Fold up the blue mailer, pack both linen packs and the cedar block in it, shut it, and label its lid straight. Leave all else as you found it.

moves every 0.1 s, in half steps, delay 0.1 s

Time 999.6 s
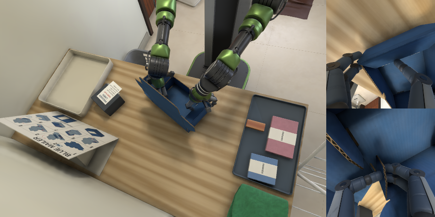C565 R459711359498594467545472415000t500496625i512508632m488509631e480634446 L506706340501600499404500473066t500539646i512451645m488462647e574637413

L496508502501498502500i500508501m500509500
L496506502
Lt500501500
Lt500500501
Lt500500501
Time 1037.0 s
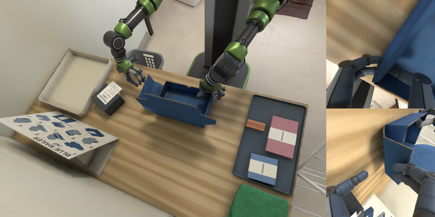C565 R437702372551560438561424477050t500466631i512533632m488532632e476637465 L520713353511599495401511491004t500512626i512494632m488487626e583638424

R574500474498496486500
R574500474498496487500
R569500474502496495500
R568500474506496504500
R566500475511494515500
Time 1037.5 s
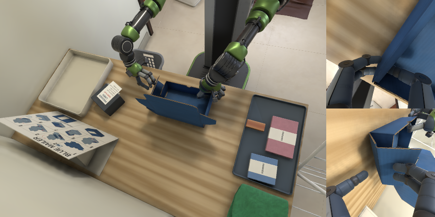C565 R451702367557555439556420479050t500466631i512533632m488532632e479638465 L520713353511599495401511491004t500512626i512494632m488487626e583638424

R562502477517492525500i500500501
R560502478523490540500
R557500480529490551500 Lt500486493i500524481
R553500481534490557500
R548502484534492557500
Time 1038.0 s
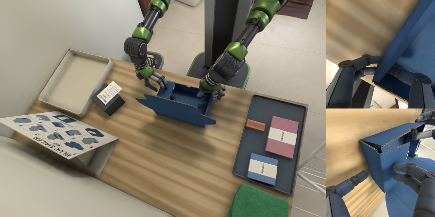C565 R461703363548572449570434473050t500466631i512534632m488532632e481638465 L520713353511599495401511491004t500512626i512494632m488487626e583638424

R536510487526494545500
R523518493517498532500
R512518497
hold
R503506501
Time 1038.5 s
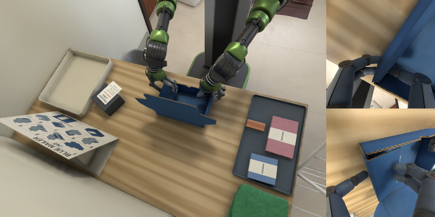C565 R467705361526590464586461467050t500466631i512533632m488532632e482637460 L520713353511599495401511491004t500512626i512494632m488487626e583638424

hold
hold
R498514501499500498500t500504499m500496499
R497526499t500505499m500495499
R495534498496500497500t500499500
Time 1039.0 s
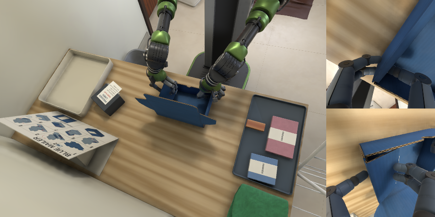C565 R467706361526590465586462467049t500467631i512533632m488532632e482637459 L520713353511599495401511491004t500512626i512494632m488487626e583638424

R494534501t500498500m500494499
R493530503t500501499m500499500
R494526505498500501500t500507497i500497499m500497499 Lt500487494i500525480
R494522505497502504500m500498499
R494520505498502505500t500504499
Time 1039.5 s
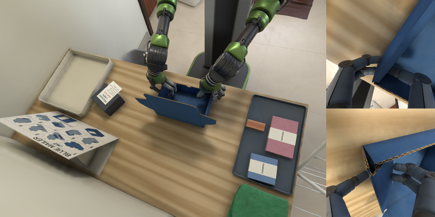C565 R466712362527589463586460468043t500470629i512533632m488527630e482637459 L520713353511599495401511491004t500512626i512494632m488487626e583638424

R494516505500502509500t500502500i500498499m500497500
R494510505501500511500t500502500i500498498m500497500
R494506505502500514500t500504499i500496498m500495499
R494504505502502514500t500504499m500495499
Rt500504499i500496499m500494499
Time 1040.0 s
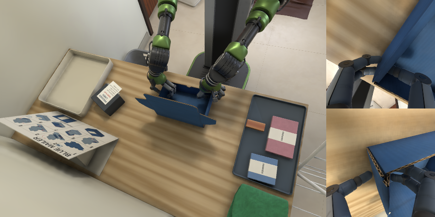C565 R465715362522590463588465467035t500475628i512529630m488526630e482637460 L520713353511599495401511491004t500512626i512494632m488487626e583638424

Rt500504499i500496499m500494499
R498502501501500502500t500504499i500496499m500493498
Rt500504499i500495499m500492498
Rt500504499i500495499m500492498
R500500500t500504499i500495499m500491498 L500500500500500500500
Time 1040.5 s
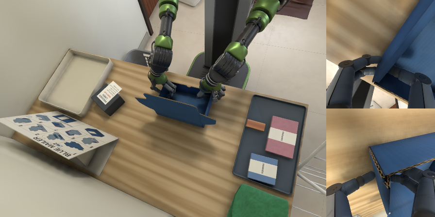C565 R464715363517591463589469466026t500481626i512525629m488523630e483637460 L520713353511599495401511491004t500512626i512494632m488487626e583638424

Rt500504499i500494499m500491498
Rt500505498m500490497
Rt500506498i500494498m500490497
Rt500507498i500494498m500490497
Rt500507497i500494498 Li500525478m500505497
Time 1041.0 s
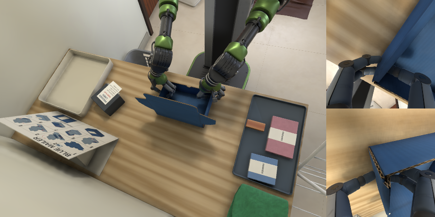C565 R464715362517591464589470466021t500483626i512522629m488521630e483637460 L520713353511599495401511491004t500512627i512494633m488487627e583638424

Rt500508497i500493498m500489496
Rt500509496i500493497m500488495
hold
Rt500510495i500492497m500488495
R501498502 L502506504
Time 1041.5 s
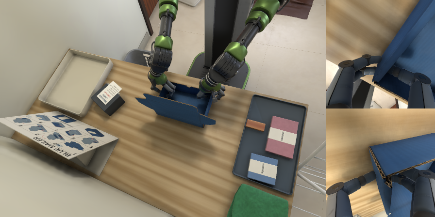C565 R464715362517591464589470466018t500484626i512520630m488519630e483637460 L520713353511599495401511491004t500512627i512494633m488487627e583638424

R498498501499500503500t500511494i500492496m500487494 L504512505502500499500
R497498504501500506500 L504514505
R495498504502502513500t500511495i500491496m500486494
R495500504502502514500
R495500504501502515500t500510495i500491496m500486493
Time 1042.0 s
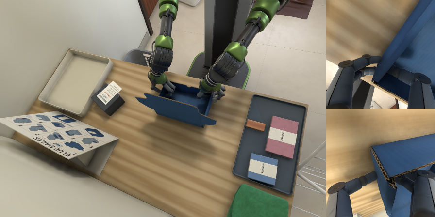C565 R464715363515592464590472466013t500487625i512518629m488517630e483637460 L520713353511599495401511491004t500511627i512494633m488487626e582638424

R497500504499502512500t500511495i500490496m500485493
hold
Rt500511494i500490495m500485492
Rt500512494i500490495m500484492
R501498502500500500500
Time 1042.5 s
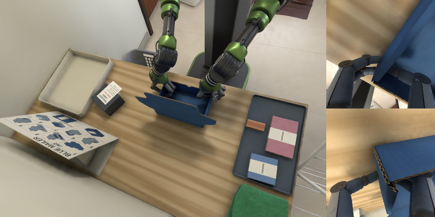C565 R463715363508593464591479466007t500490625i512515629m488515630e483637460 L520713353511599495401511491004t500511627i512494632m488487626e582638424

Rt500512493i500489495m500483491
hold
Rt500513492i500488494m500482490
hold
Rt500514491
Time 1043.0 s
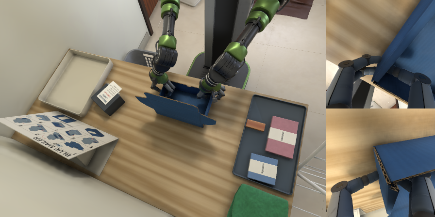C565 R463715363508593464592479466005t500491625i512513629m488513630e483637460 L520713353511599495401511491004t500511627i512494632m488487626e582638424

hold
hold
Rm500482489 L504514505
R500500500 Lt500492497i500519486m500503498
R500502500 L504508503t500498499i500507496m500501499
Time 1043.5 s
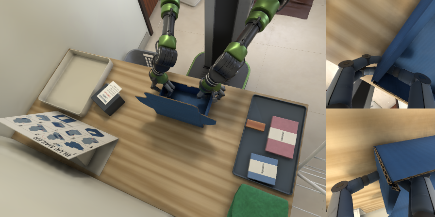C565 R463715364508593464592479466004t500491625i512512629m488512630e483637460 L520713353511599495401511491004t500511627i512494632m488487626e582638424

R500506500 L502504504t500501500i500499500m500499500
R502508499 L502500504t500502500i500498500m500498500
R503508501 L501494502t500504501i500496501m500496501
R503508501 Lt500505501i500495500m500495501
R501506502 L501486502t500509502i500485498m500494502
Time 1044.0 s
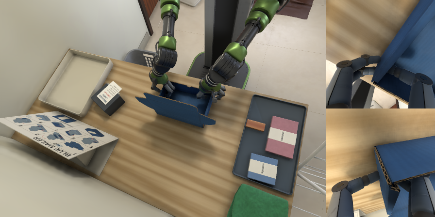C565 R463716363508593464592479466003t500492625i512511629m488512630e483637460 L520713353512599496401511491009t500514627i512492633m488485627e582638424

L501460502t500505502i500488498m500496503
R500506504t500512493m500483489 L501432502i500493499m500499503
L500408500
L498404501497508499500t500500501
L491420500488542494500
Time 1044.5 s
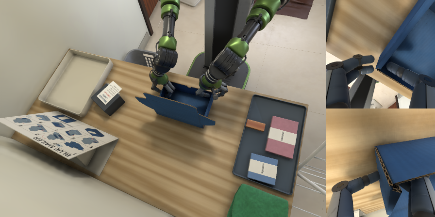C565 R463717363508593463592479466002t500492624i512511628m488512630e483637460 L520703353511599496401511491024t500521629i512479631m488480630e583638425

L484444499478582491500
L477462498470612488500
L473470495465626488500
L471474494466632490500
L471478494467634491500
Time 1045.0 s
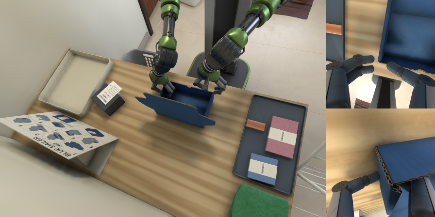C565 R463717363508593463592479466002t500492624i512511628m488512630e483637460 L517692351509596473413521545024t500521630i512479631m488480630e583638425

L469484490467634491500
L469488490468632493500
Rt500511494m500483488 L468494489470632492500
L467496487472632493500
L466500485472632493500
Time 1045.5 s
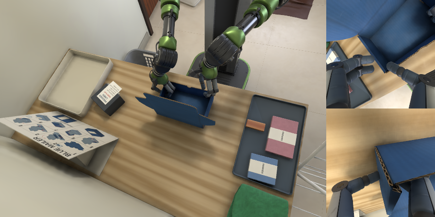C565 R463717363508593463592479466002t500492624i512511628m488512630e483637460 L511690349483588456472538588024t500521630i512479631m488480630e581638423

L466502485475632494500
L466504485477632493500
L464504484479632492500
L464502484485632487500
L457500485489630485500
